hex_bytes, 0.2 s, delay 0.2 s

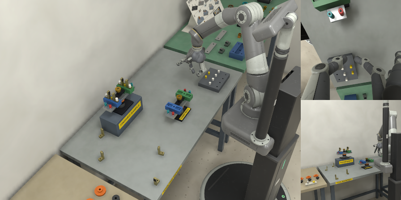R 199 1349 1639, 0 100 0, -66 0 75, 20, tips 0 -23 175, 30 124 157, 0 20 178, -30 125 157. Base. Camera 1494, -4 69 72, 100 6 0

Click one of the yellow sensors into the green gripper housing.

63B85490080F7F18F7DAF800800800800800800800800800800800800800800800
